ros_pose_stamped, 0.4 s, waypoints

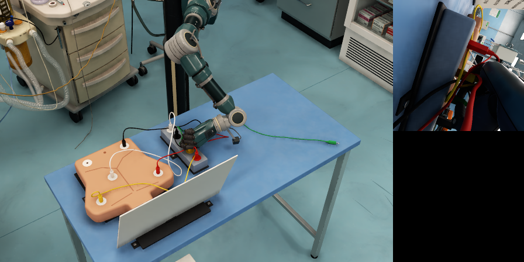R 69 -670 65, -92 17 -35, -19 -98 1, 0, tips 14 38 106, 18 59 109, 7 45 63, -10 43 56, -22 42 51. Base. Camera 371 -1923 1340, -14 71 -69, 98 18 -1
pose: {position: {x: 0.0686, y: -0.6703, z: 0.0654}, orientation: {x: -0.819, y: 0.079, z: 0.566, w: 0.051}}
gripper: {position: 0.0000}
thumb: {thumb_x: 0.0142, thumb_y: 0.0377, thumb_z: 0.1056}
index: {index_x: 0.0182, index_y: 0.0586, index_z: 0.1090}
middle: {middle_x: 0.0069, middle_y: 0.0450, middle_z: 0.0626}
ring: {ring_x: -0.0098, ring_y: 0.0429, ring_z: 0.0557}
little: {little_x: -0.0219, little_y: 0.0417, little_z: 0.0508}
base: {forward: 0.0000, left: 0.0000, turn_left: 0.000}

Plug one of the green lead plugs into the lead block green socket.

pose: {position: {x: 0.0674, y: -0.6652, z: 0.0567}, orientation: {x: -0.815, y: 0.068, z: 0.573, w: 0.057}}
thumb: {thumb_x: 0.0210, thumb_y: 0.0596, thumb_z: 0.0901}
index: {index_x: 0.0233, index_y: 0.0359, index_z: 0.0920}
middle: {middle_x: 0.0068, middle_y: 0.0456, middle_z: 0.0617}
ring: {ring_x: -0.0100, ring_y: 0.0431, ring_z: 0.0547}
little: {little_x: -0.0216, little_y: 0.0417, little_z: 0.0501}
base: {forward: 0.0001, left: -0.0004, turn_left: 0.001}
